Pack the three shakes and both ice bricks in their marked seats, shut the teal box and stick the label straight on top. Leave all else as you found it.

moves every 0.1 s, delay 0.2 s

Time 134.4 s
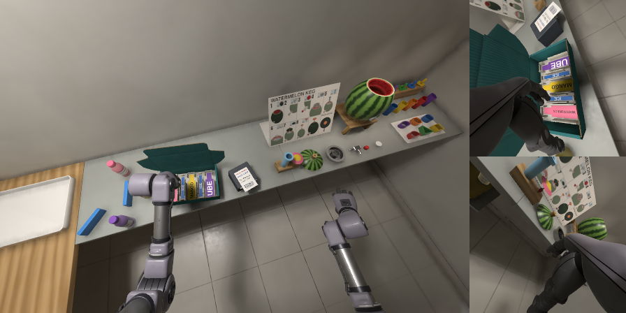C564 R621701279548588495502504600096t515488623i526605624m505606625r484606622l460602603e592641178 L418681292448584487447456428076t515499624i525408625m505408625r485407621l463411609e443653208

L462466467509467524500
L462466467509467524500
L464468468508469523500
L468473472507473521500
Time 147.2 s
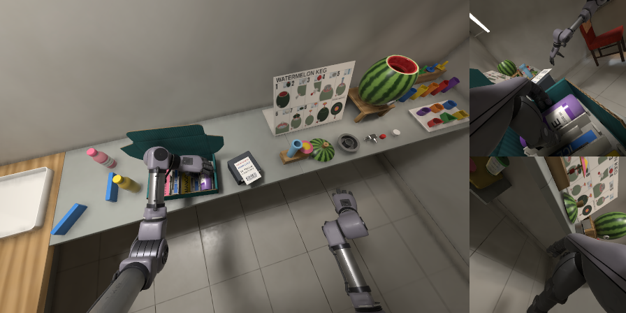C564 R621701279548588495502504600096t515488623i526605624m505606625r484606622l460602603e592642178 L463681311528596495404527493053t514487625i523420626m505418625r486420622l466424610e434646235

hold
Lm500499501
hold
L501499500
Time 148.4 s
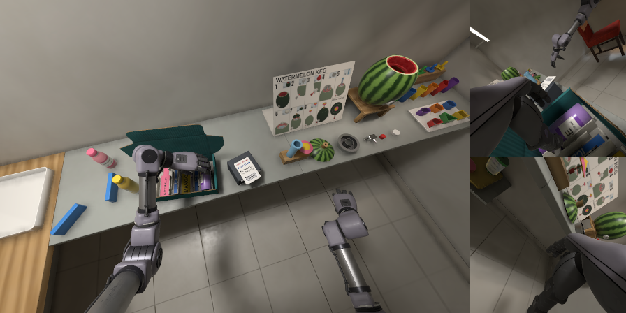C564 R621701279548588495502504600096t515488623i526605624m505606625r484606622l460602603e592641178 L458664310527595516404526505072t515496625i524410626m505409626r485410622l463411609e423646229

L464473496537515503500r500499500
L467477497534513503500
L475485498525509502500m500500499
L485491498515505501500
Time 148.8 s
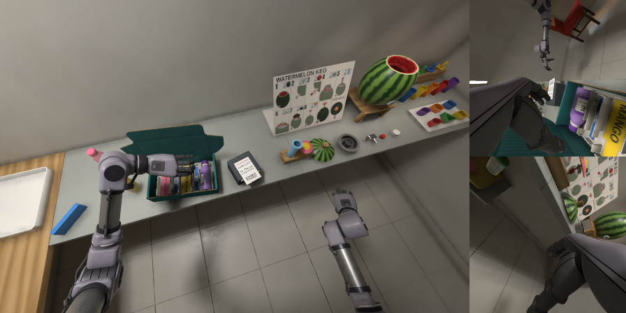C564 R621701279548588495502504600096t515488623i526605624m505606625r484606622l460602603e592641178 L443650310531576557407511536076t515499625i525408626m505408626r485408622l462408608e395637216

L494496500507502500500
hold
hold
hold
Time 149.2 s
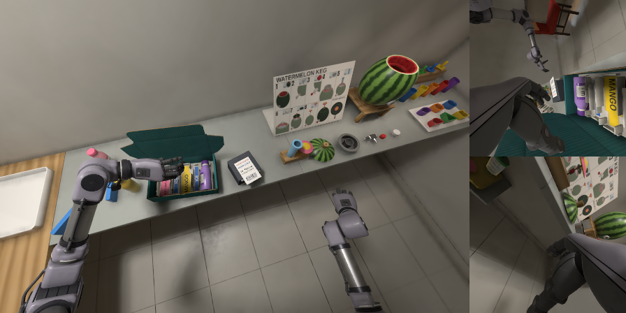C564 R621701279548588495502504600096t515488623i526605624m505606625r484606622l460602603e592641178 L438646310534564569410502543076t515499625i525408626m505408625r485408622l463408608e387632212

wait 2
B498503500
B491510500
B482521500
B472532500
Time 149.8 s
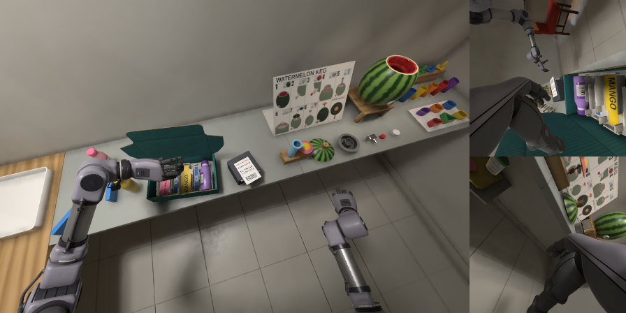C564 R621700279548587495502504600096t515488623i526605624m505606625r484606622l460602603e591642177 L438647310534564569410502543076t515499625i525408626m505408625r485408622l463408608e386632211

B465541501
B461546501
B460548500
B462546500
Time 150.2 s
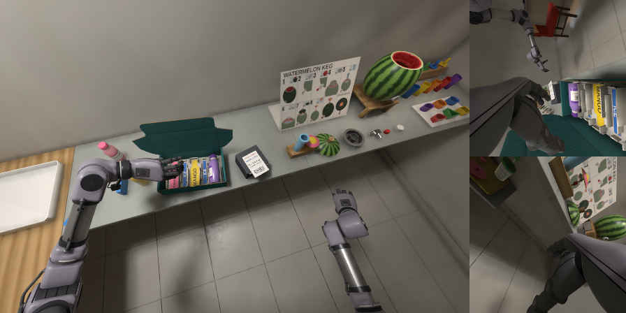C564 R621701279548588495502504600096t515488623i526605624m505606625r484606622l460602603e592641178 L438647310534564569410502543076t515499625i525408626m505408625r485408622l463408608e387632212

B466541500
B471534501
B480524500
B490512500
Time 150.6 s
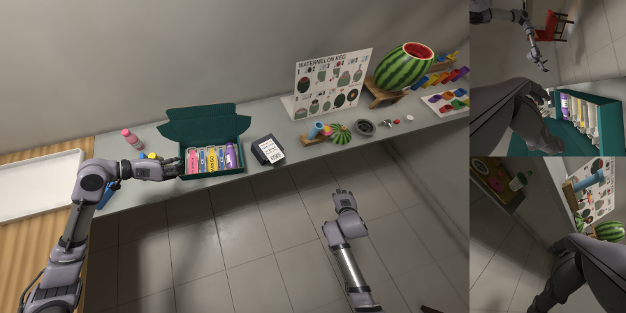C564 R621701279548588495502504600096t515488623i526605624m505606625r484606622l460602603e590641177 L438647310534564569410502543076t515499625i525408626m505408625r485408622l463408608e385632211

hold
hold
hold
hold
